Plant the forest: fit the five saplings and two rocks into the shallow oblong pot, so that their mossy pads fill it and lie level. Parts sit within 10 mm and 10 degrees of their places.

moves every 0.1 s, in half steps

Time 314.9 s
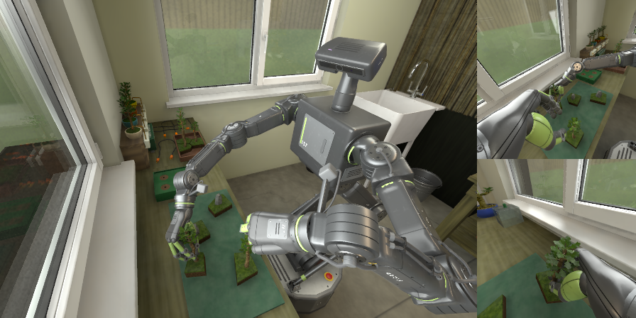C535 R470651343546581464438500422001t515539624i524553626m506557625r490541557l479540552e500606445 L519602329504588547599503484027t515474624i524433625m506432625r490460566l479461560e602604301

R500482509
R498466517499502503500r500501499l500501499
R496448539501504502500
R494440562500506500500e462460577
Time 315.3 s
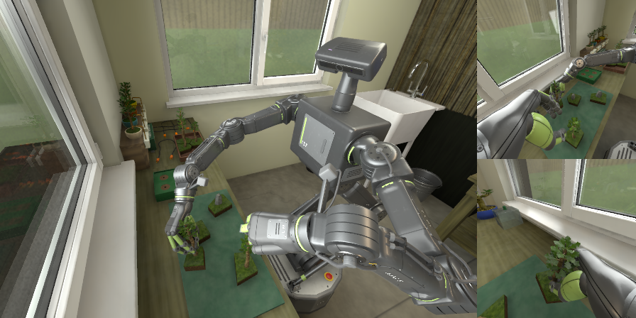C535 R469645346545581463437500423001t515538624i524553626m506557625r490542556l478542551e496603451 L519602328504588547599503484027t515474624i524433625m506432625r490460566l479461560e602604301

R491438584500506500500r500502499
R490444596500508500500
R492450600501508502500
R493456601503508501500
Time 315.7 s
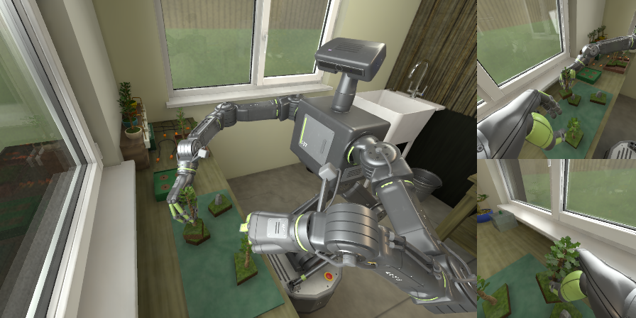C535 R467633365542582460432499427001t515538624i524553626m506557625r490543555l478542550e489594474 L519602329504588547599503484027t515474624i524433625m506432625r490460566l479461560e602604301

R492458604502508499500e497470601
R492460604500508500500
R492464604501510502500
R492464604503510501500
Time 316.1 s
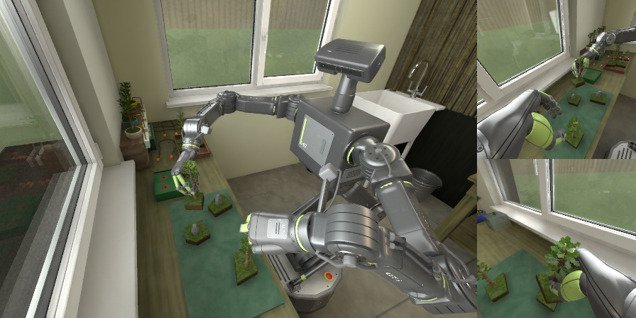C535 R465625387538582458427499432001t515538624i524553626m506557625r490543555l478542550e490589496 L519602329504588547599503485027t515474624i524433625m506432625r490460566l479461560e601605301

R493468606503508501500e524480587
R494470608501508502500t501512495
R494472608503510501500
R495474605502510499500
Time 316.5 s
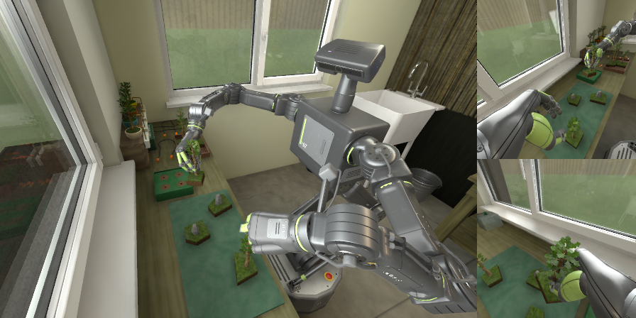C535 R464619410534583456422499438001t515538624i524553626m506557625r490543555l478542550e497586516 L519602329504588547599503484027t515474624i524433625m506432625r490460566l479461560e601605301

R494476608502510499500
R495478609501510502500e548496574
R496478607501510502500e554496571
R496478607503510501500e554498562
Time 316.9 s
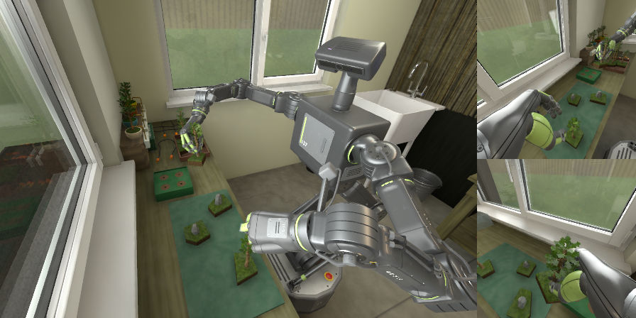C535 R462614433529584454417499445001t515538624i524552626m506557625r490543555l478542550e508585533 L519602329504588547599503484027t515474624i524433625m506432625r490460566l479461560e602604301

R496484607503510501500e555502557
R493480606503512501500e558500553
R493484606503512501500e557502547
R494486608503512501500e559504543
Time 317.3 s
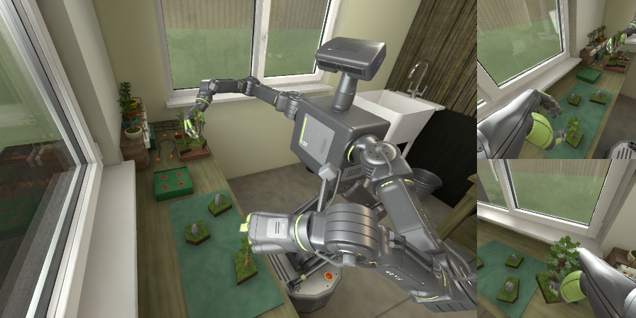C535 R461611456525585453412500452001t515538624i524552626m506557625r490543555l478542550e521586545 L519602329504588547599503484027t515474624i524433625m506432625r490460566l479461560e602604301

R494486608501512502500
R494486608503512501500
R494488608503512501500
R493490606503512501500t500512496i499495497
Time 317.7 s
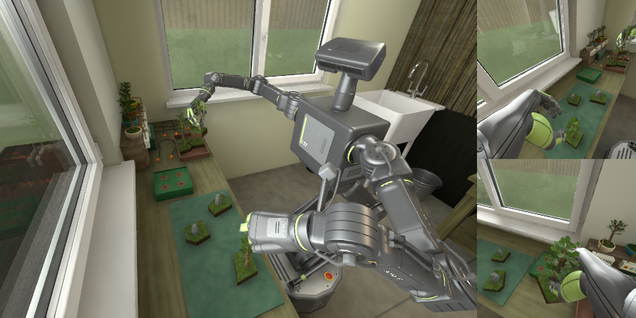C535 R459609480520586452408499461001t515538624i524552626m506557625r490543555l478542550e533587552 L519602329504588547599503484027t515474624i524433625m506432625r490460566l479461560e602604301

R490492605503514501500
R490494605503514501500
R490496605503514501500
R488498606503514501500
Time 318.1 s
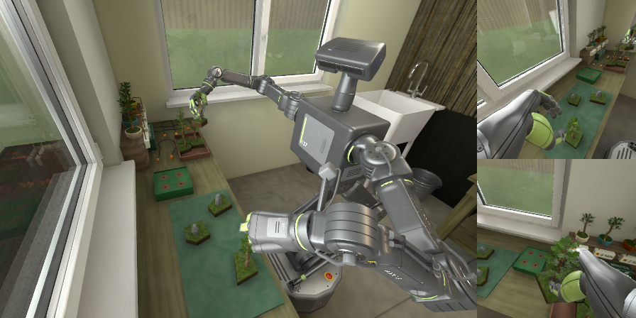C535 R456608503514587452404499471001t515538624i524552625m506557625r490543555l478542550e541588556 L519602329504588547599503484027t515474624i524433625m506432625r490460566l479461560e602604301

R487500604503516501500
R486502605503516501500
R483506604504516500500
R481512601504518500500
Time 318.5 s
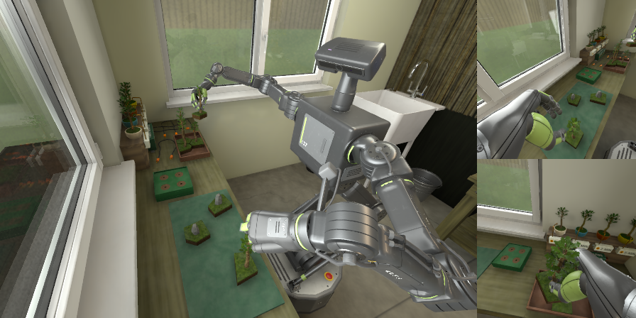C535 R453609527508588452402500482001t515538624i524552625m506557625r490543555l478542550e544588557 L519602329504588547599503484027t515474624i524433625m506432625r490460566l479461560e602604301

R478516600504520500500
R474520600504520500500
R467526592505520502500
R462536586505522502500
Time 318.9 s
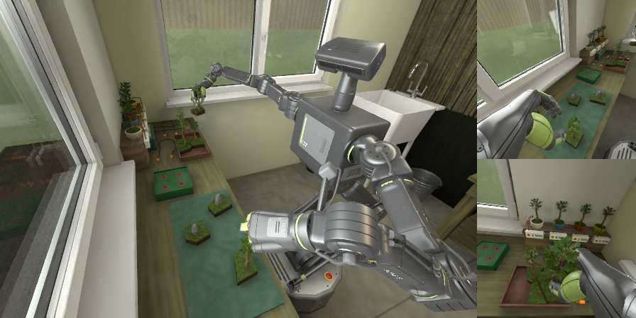C535 R447614549501589454400500497001t515538624i524552625m506557625r490543555l478542550e541587556 L519602329504588547599503484027t515474624i524433625m506432625r490460566l479461560e602604301

R454548572504524500500
R444560557504526500500
R436568529504526500500
R435574501504522500500
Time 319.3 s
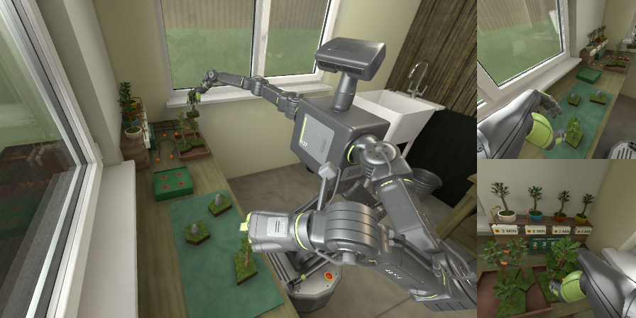C535 R435627562494590457401501515001t515538624i524552625m506557625r490543555l478542550e531588552 L519602329504588547599503484027t515474624i524433625m506432625r490460566l479461560e602604301

R437574475504520500500i498496499m500491496e455508474 Le500502500
R439572458504516500500
R446562445503512501500
R456558444503510501500
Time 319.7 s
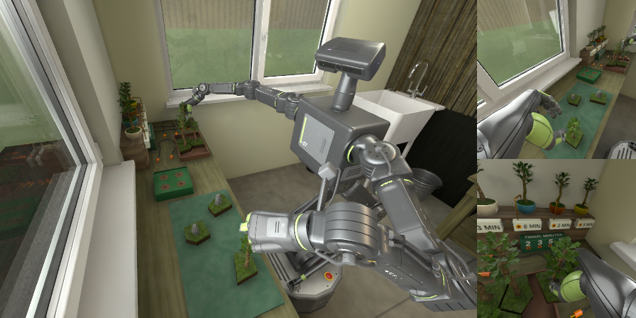C535 R422643554490591460404501527001t515538624i524553625m507557625r490543555l478542550e521591545 L519602329504588547599503485027t515474624i524433625m506432625r490460566l479461560e602604302

R470540457503506501500
R485526472
R495510487500502500500
R500500496
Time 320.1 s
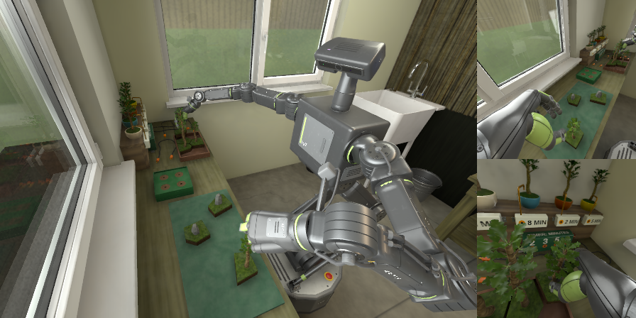C535 R417651548488591461405500530001t515538624i524553625m507557625r490543555l478542550e518593543 L519602329504588547599503484027t515474624i524433625m506432625r490460566l479461560e602604302

R501496497
hold
hold
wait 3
R504494498
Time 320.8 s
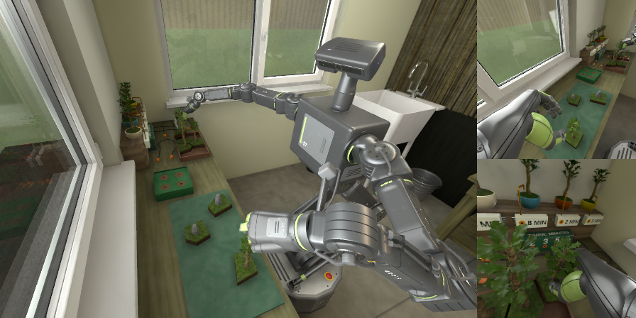C535 R417651548488591461405500530001t515538624i524553625m507557625r490543555l478542550e518593542 L519602329504588547599503484027t515474624i524433625m506432625r490460566l479461560e602604302

R504494495
hold
hold
hold
R503502501501500502500t501511497m499490495
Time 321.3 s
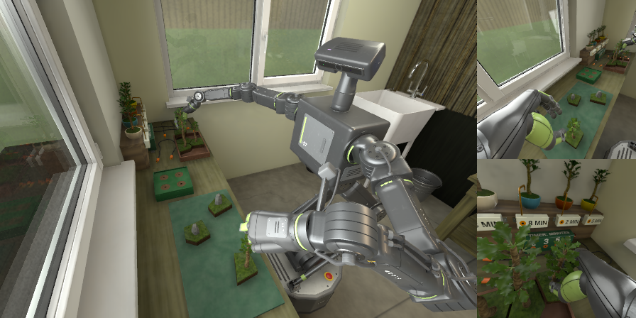C535 R417650547488591461405500530001t515538624i524553625m507557625r490543555l478542550e518593543 L519602329504588547599503484027t515474624i524433625m506432625r490460566l479461560e602604302

R504508498
R504512498
R504514498
R502514499
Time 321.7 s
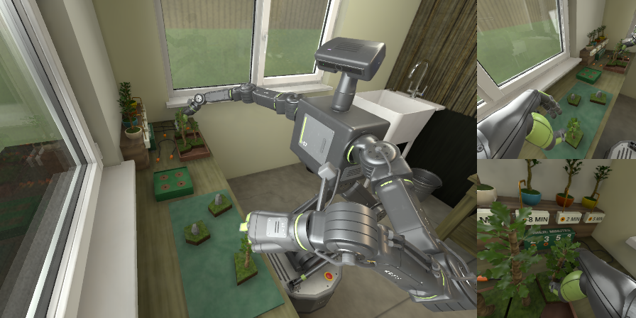C535 R417654547488592462405500530001t515538624i524553625m506556625r490543555l478542550e518594543 L519602329504588547599503484027t515474624i524433625m506432625r490460566l479461560e602604302

R500512500
R499512498
R498512496
R499510498
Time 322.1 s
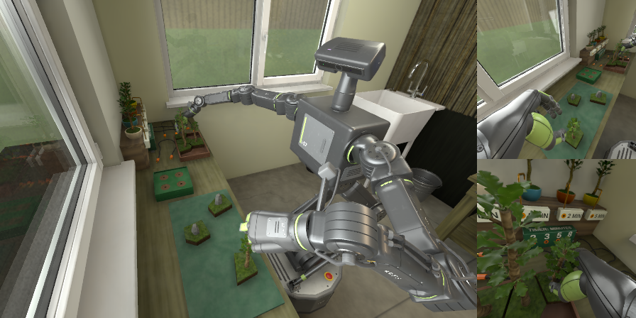C535 R416657547488592462405500530001t515538624i524553625m506556625r490543555l478542550e517596541 L519602329504588547599503484027t515474624i524433625m506432625r490460566l479461560e602604302

R499510498
hold
hold
R500498500
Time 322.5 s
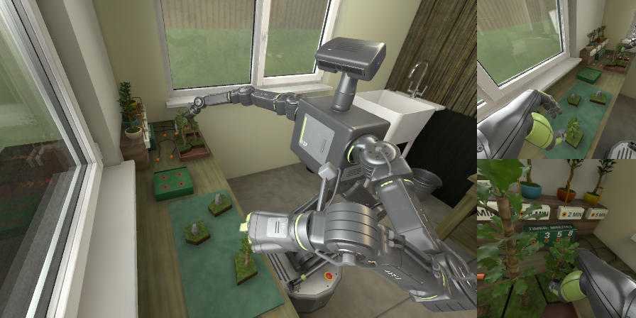C535 R416659547488592462405500530002t514537624i524552625m506556625r490543555l478542550e516597541 L519602329504588547599503484027t515474624i524433625m506432625r490460566l479461560e602604302

hold
R502498499
Rt501513496i500497499m499492496
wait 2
R501498502t501506498i499498499m500496498
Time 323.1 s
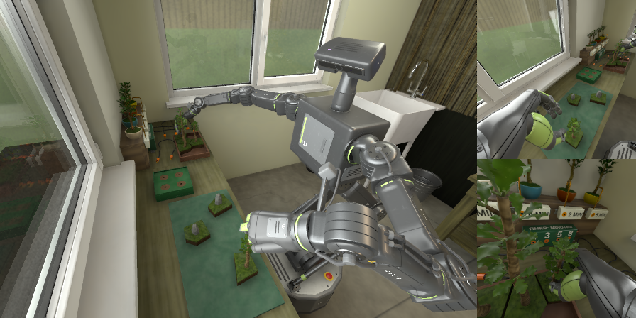C535 R416659547488592462405499530001t514538624i524552625m505556625r490543555l478542550e516597541 L519602329504588547599503484027t515474624i524433625m506432625r490460566l479461560e602604302

R502496504501500502500t500499500i499500500m501500500
Rt500497500i500502500m501502500
R502496504t500496500i500504500m500504500
R506494511t500490500i501512500m500511500r500499502l500499501
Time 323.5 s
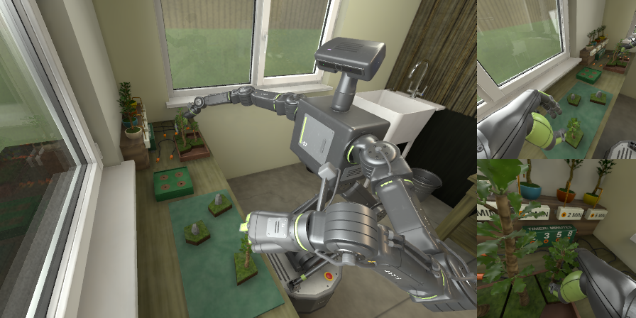C535 R416659548487592462405499530007t514535625i524554625m506558625r490543555l478542550e516597541 L519602329504588547599503484027t515474624i524433625m506432625r490460566l479461560e602604302

R509490520t501488499i500517499r500496504l500498505
R511486528t501492500i499512500r500499505l500499504
R512484530t501497500i499505500m500502500r500499503l501498504
R511480526t500501500r500500506l501499504
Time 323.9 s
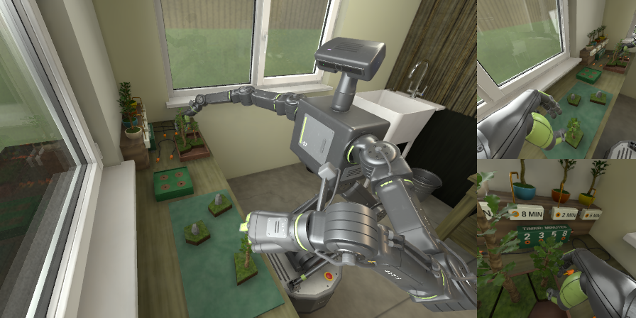C535 R418657553487592462405499530029t515525624i524569625m506568625r490541560l478540555e517597541 L519602329504588547599503484027t515474624i524433625m506432625r490460566l479461560e602604302

R509480520l501499504
R507486512i500499500l500500504
Rr500500502l500500502
R502496499
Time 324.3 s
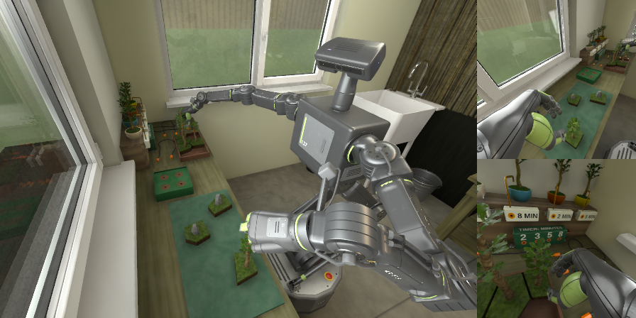C535 R419654556487592462405499530027t515526624i524568625m506568625r490540566l479539559e517596542 L519602329504588547599503484027t515474624i524433625m506432625r490460566l479461560e602604302

hold
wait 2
R506484506t500490500i500510500m500510500
R510468515
R524446524
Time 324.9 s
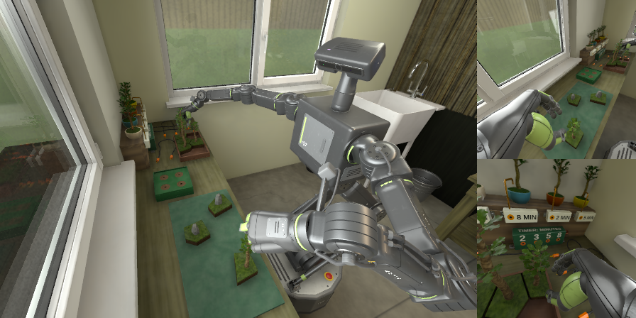C535 R420652558487592462405499530040t515520624i524575625m506575625r490540566l479539559e518595542 L519602329504588547599503484027t515474624i524433625m506432625r490460566l479461560e602604302

R537428523
R553418510502498499500
R563418491
R568426470
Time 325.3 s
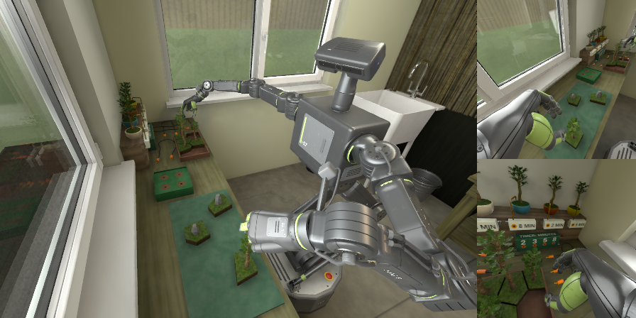C535 R430636560487592463404499529046t515516624i524578625m506578625r490540566l479539559e532589552 L519602329504588547599503484027t515474624i524433625m506432625r490460566l479461560e602604302

R568436453502498499500
R562448433
R557458420504496498500e555504518 Le500498500
R547470409
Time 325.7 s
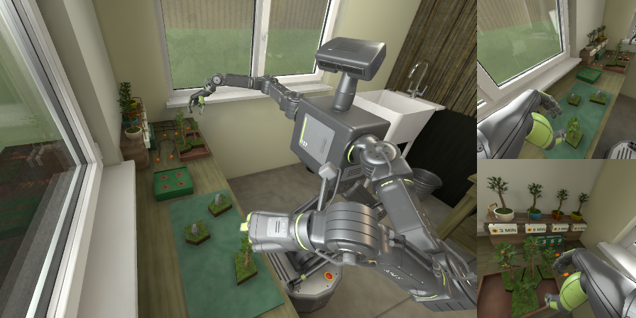C535 R443625547488593465404499528047t515516624i524578625m506578625r490540566l479539559e548588558 L519602329504588547599503484027t515474624i524433625m506432625r490460566l479461560e602604302

R538478401502496499500
R531488397503496496500
R524492396503496496500
R520496397504496498500
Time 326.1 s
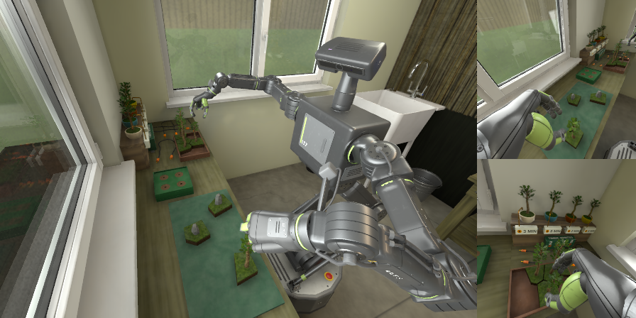C535 R450622526490594467404499526047t515516624i524578625m506578625r490540566l479539559e550587559 L519602329504588547599503484027t515474624i524433625m506432625r490460566l479461560e602604302

R517500396504496498500
R514504395
R512506394502498499500
R512508394504496498500
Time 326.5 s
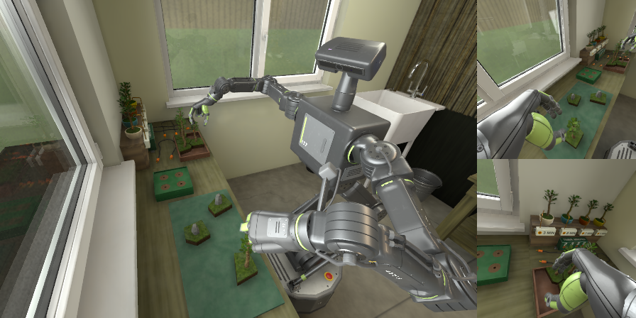C535 R453622503491595469403499525047t515516624i524578625m506578625r490540566l479539559e543587557 L519602329504588547599503484027t515474624i524433625m506432625r490460566l479461560e602604302

R512510394
R511512397504498498500
R509512398504498498500
R508512396502496499500
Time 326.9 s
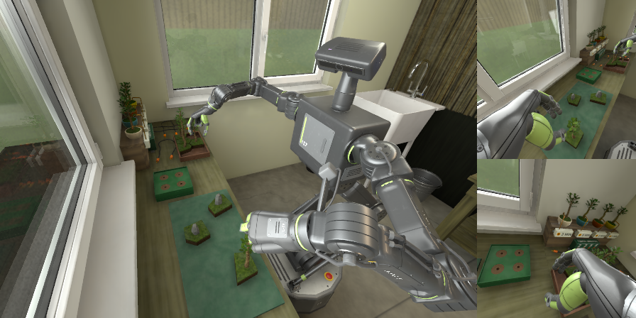C535 R455625480493596471403500523047t515516624i524578625m506578625r490540566l479539559e528588550 L519602329504588547599503484027t515474624i524433625m506432625r490460566l479461560e602604302

R508514396502496499500e424500447 Le500500500
R509516398504498498500e423498441
R509514398504498500500e423500432
R512518399
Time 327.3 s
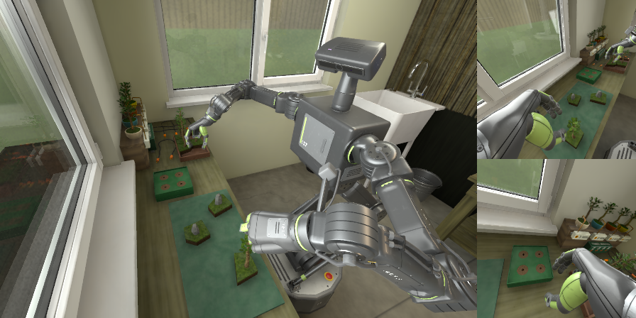C535 R457629458494596473402500520047t515516624i524578625m506578625r490540566l479539559e511588537 L519602329504588547599503484027t515474624i524433625m506432625r490460566l479461560e602604302

R512518399502498499500
R512518399502498499500
R510516400503498501500
R512518399503498501500e451504408
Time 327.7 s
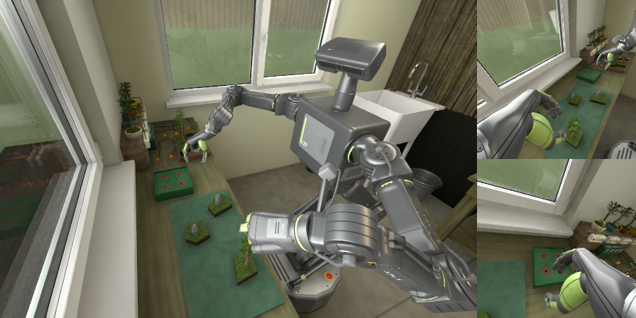C535 R459633435495597475402500519047t515516624i524578625m506578625r490540566l479539559e498591518 L519602329504588547599503484027t515474624i524433625m506432625r490460566l479461560e602604302

R513520400502498499500e459502402
R513518400502498499500
R514518402502498499500
R514522402502498499500
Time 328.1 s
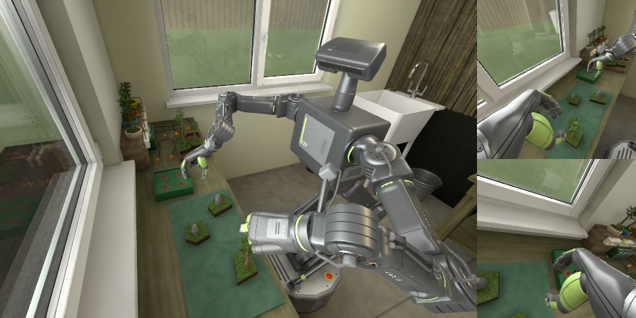C535 R461638413496597477402500518047t515516624i524578625m506578625r490540566l479539559e490592496 L519602329504588547599503484027t515474624i524433625m506432625r490460566l479461560e602604301

R514522399e489510395
R514522402503498501500e497508400
R514520407e504508401
R516524410
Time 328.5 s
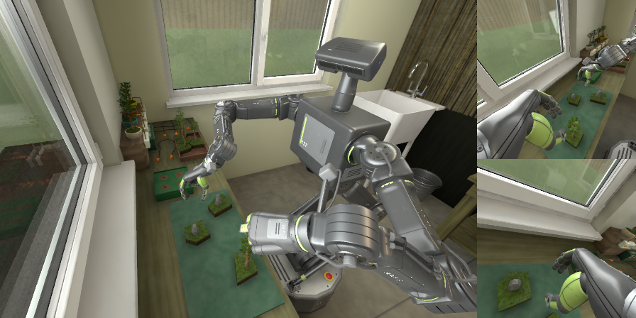C535 R464643391497598479401500516047t515516624i524578625m506578625r490540566l479539559e489595474 L519602328504588547599503484027t515474624i524433625m506432625r490460566l479461560e602604301

R514522420500498500500
R511518444
R507512467
R502504487
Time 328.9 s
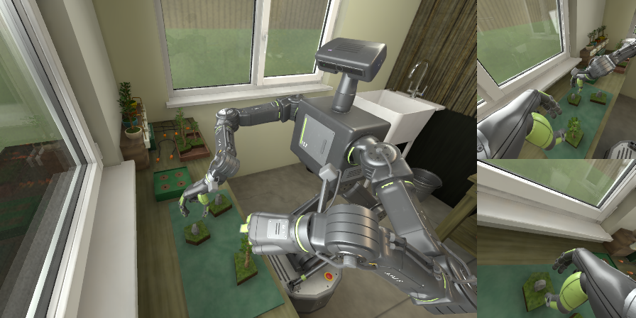C535 R466648378497598480401500516047t515516624i524578625m506578625r490540566l479539559e492597460 L519602328504588547599503484027t515474624i524433625m506432625r490460566l479461560e602604301

R502500499
hold
hold
R501498502
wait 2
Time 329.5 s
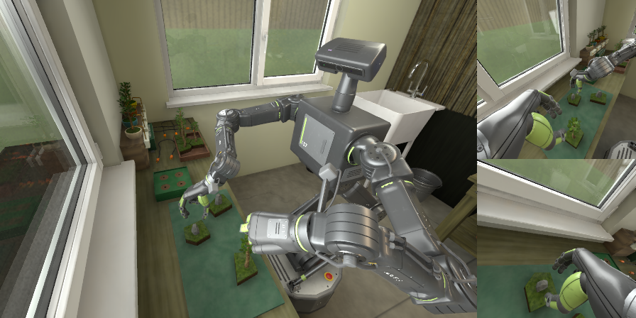C535 R466648377497598479401500516047t515516624i524578625m506578625r490540566l479539559e492598460 L519602329504588547599503484027t515474624i524433625m506432625r490460566l479461560e602604301

hold
hold
R500498504
R500500504
R500500504
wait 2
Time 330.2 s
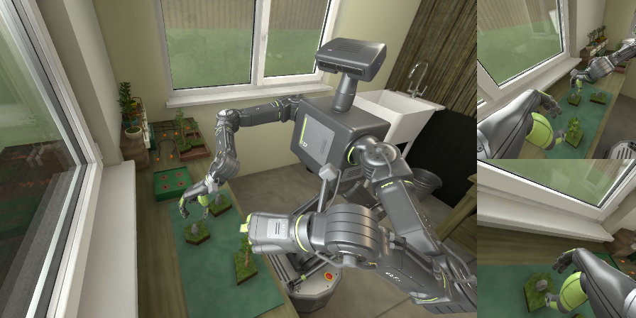C535 R466648377497598479401500516047t515516624i524578625m506578625r490540566l479539559e492598460 L519602329504588547599503484027t515474624i524433625m506432625r490460566l479461560e602604301

hold
R500508500
R500520496
R498534492
R497540490501500502500e508516482
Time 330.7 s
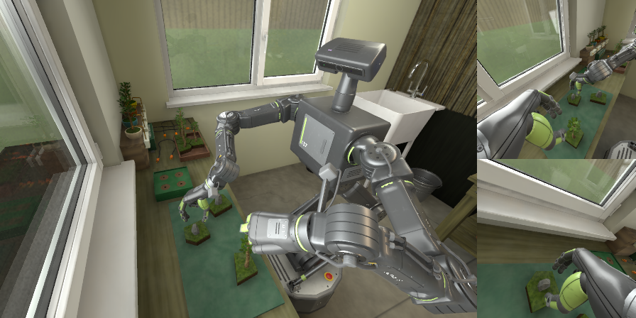C535 R465653376497598479401500516047t515516624i524578625m506578625r490540566l479539559e493600459 L519602329504588547599503484027t515474624i524433625m506432625r490460566l479461560e602604301

R498540492e508514482
R501534493
R501528497
R499522498
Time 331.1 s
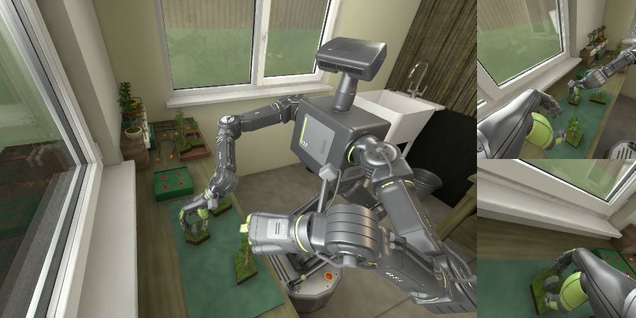C535 R465661374496598480401500516047t515516624i524578625m506578625r490540566l479539559e495604456 L519602329504588547599503484027t515474624i524433625m506432625r490460566l479461560e602604301

R500512500
hold
hold
Rt500506500i500495500m500495500
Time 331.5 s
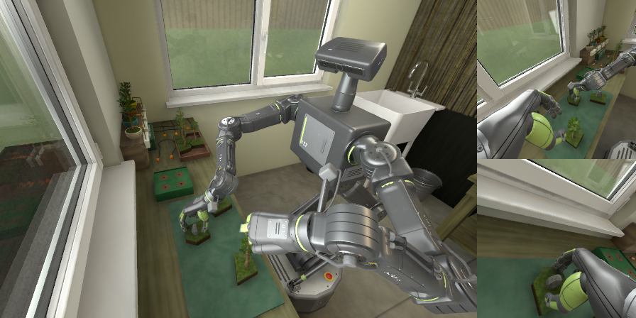C535 R465663374496598480401500516046t515516624i524578625m506578625r490540566l479539559e495605456 L519602329504588547599503484027t515474624i524433625m506432625r490460566l479461560e602604301

hold
hold
Rt500504500i500495500m500496500
Rt500503500m500496500
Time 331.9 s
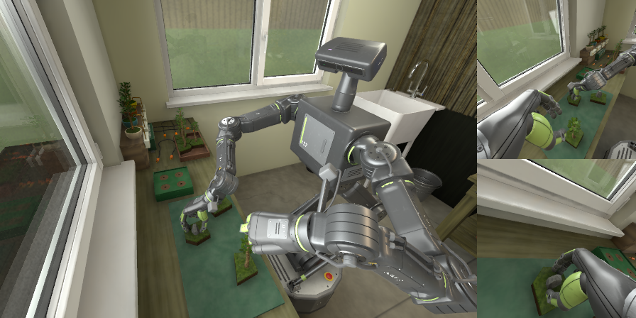C535 R465663374496598480401500516034t515523624i524571625m506572625r490540566l479539559e495605456 L519602329504588547599503484027t515474624i524433625m506432625r490460566l479461560e602604301

Rt500503500i500496500m500496500
Rt500503500i500495500m500496500
Rt500503500m500496500
Rt500499500i500495500m500496500
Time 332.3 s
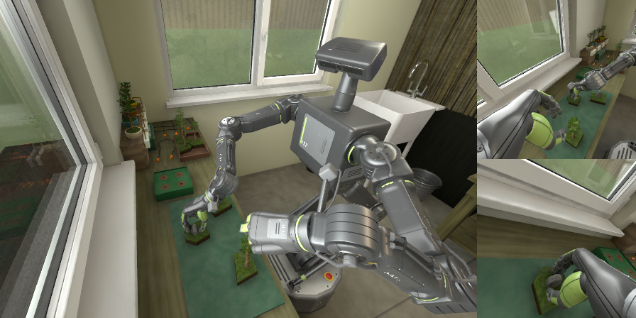C535 R465663374496598480401500516026t515525624i524566625m506567625r490540566l479539559e495605456 L519602329504588547599503484027t515474624i524433625m506432625r490460566l479461560e602604301

Ri500495500m500496500
Ri500495500m501500500
Ri500495500
Ri500495500m500502500
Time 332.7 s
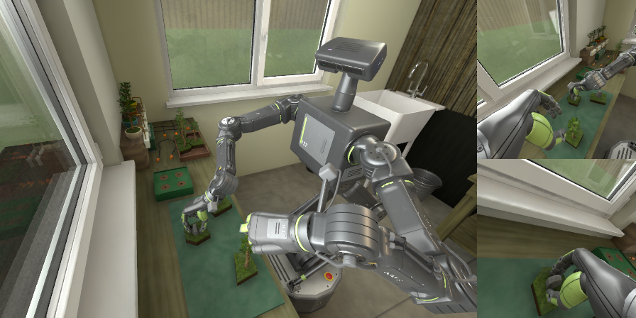C535 R465663374496598480401500516025t515523624i524560625m507566625r490540566l479539559e495605456 L519602329504588547599503484027t515474624i524433625m506432625r490460566l479461560e602604301

Ri500495500
Rt500502500i500499500m500499500
Rt501510498i499497498m500495498r500500499l500500499
Rt501515497i499495498m500493498r500500497l501500497
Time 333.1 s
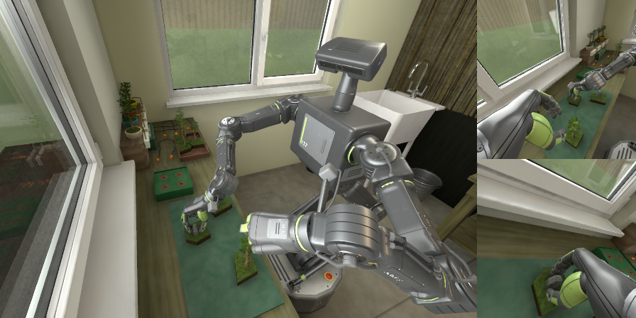C535 R465663374496598480401500516022t515525624i524558625m506565625r490540565l479539559e495605456 L519602329504588547599503484027t515474624i524433625m506432625r490460566l479461560e602604301

Rt501513497i499494498
R501496502t501514497i499493498m500494498r500500497
R501486502t501516496i498492497m499492497r500500497l501501497
R501474502t501518495i498491497m499491497
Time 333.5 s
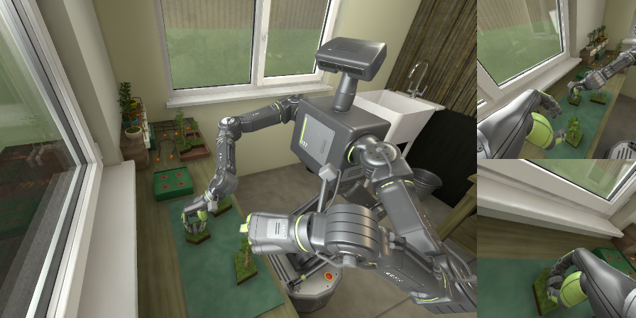C535 R465661374496598480401500515017t515528624i523555624m506565625r490540561l479539555e495605456 L519602329504588547599503484027t515474624i524433625m506432625r490460566l479461560e602604301

R502460504t501519494i498491496m499489496r500500497
R502452504t501517495i499493498m500487496r500500497l500500498
R502462504t501513495i499494498l500500498
R499474503t502513496i499492498m500495499r499501497l500500498
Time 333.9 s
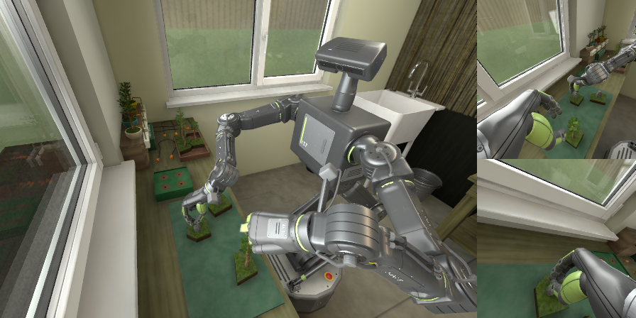C535 R465653374496598480401499516000t515542620i523550623m506552621r491540558l479540553e494601456 L519602329504588547599503484027t515474624i524433625m506432625r490460566l479461560e602604301

R499486503t502514495i498490497m500496499l500501498
R501494502t500493504i501501502m501503504r500500508l500499507
Rt500494504i501500501m501502504r500499509
Rt500497504m500501504
